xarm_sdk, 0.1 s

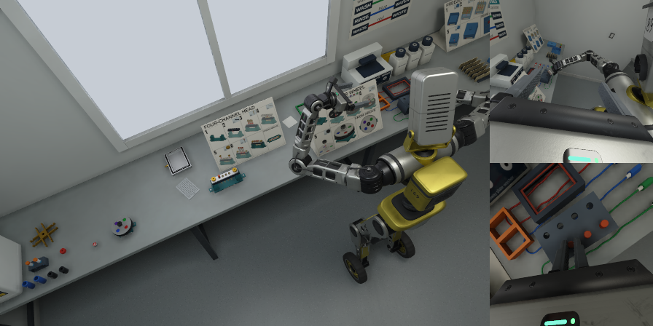R 473 -444 84, 46 -24 -86, -47 -88 0, 11. L 346 97 560, -5 -97 -25, -100 5 3, 110. Base. Camera -419 789 1629, 54 -11 -83, -41 -90 -15
right.set_servo_cartesian([473.3, -444.1, 83.8, -179.7, -31.2, -28.0])
right.set_gripper_position(87)
left.set_servo_cartesian([345.7, 97.4, 559.7, 173.6, -75.5, -86.4])
left.set_gripper_position(850)
base.move(0.0, 0.0, 0.0)

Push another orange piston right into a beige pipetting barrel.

right.set_servo_cartesian([473.3, -444.1, 102.3, -179.7, -31.2, -28.0])
right.set_gripper_position(2)
left.set_servo_cartesian([345.6, 97.6, 559.5, 173.6, -75.5, -86.4])
